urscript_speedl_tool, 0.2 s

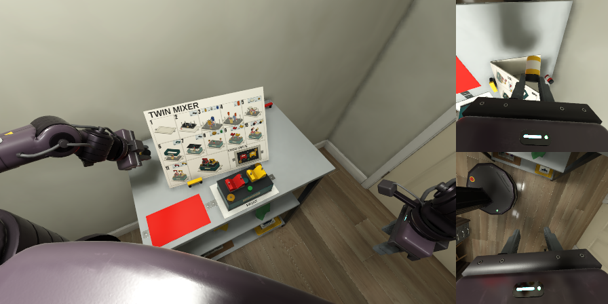R 374 500 112, 0 100 0, 69 0 72, 50. L -281 536 396, 17 84 52, -31 -45 84, 26. Base. Head 17 53. Camera 692, 0 80 60, 100 0 0

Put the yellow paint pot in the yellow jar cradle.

speedl(in_tool([0.000, 0.000, 0.000, 0.00, 0.00, 0.00]), a=5) # right
rq_move(139) # right
speedl(in_tool([-0.098, -0.116, -0.079, 0.09, 0.30, 0.68]), a=5) # left
rq_move(205) # left
set_base([0.000, 0.000, 0.00])
set_head([0.00, 0.00])
